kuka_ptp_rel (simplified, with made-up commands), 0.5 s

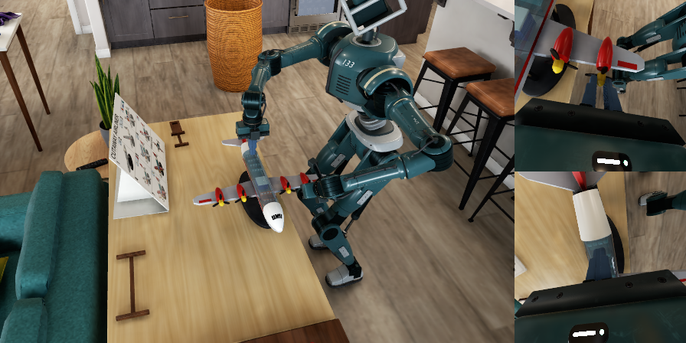R joints 86 -12 -86 55 -96 92 157, 486 122 150, 1 0 -100, -100 2 -1, 0. L joints 76 90 -97 104 134 -67 -95, 339 338 111, -2 -71 -70, -100 1 1, 13. Torso joints 374. Base. Camera 800 1313 1069, -21 -74 -64, -96 27 1

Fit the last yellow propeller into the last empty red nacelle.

R: PTP_REL {A1 0.00, A2 0.07, A3 0.01, A4 0.09, A5 0.00, A6 -0.01, A7 0.02}
L: PTP_REL {A1 -0.10, A2 -0.14, A3 0.14, A4 1.11, A5 -0.41, A6 0.85, A7 1.02}
L: GRIP(6.8)
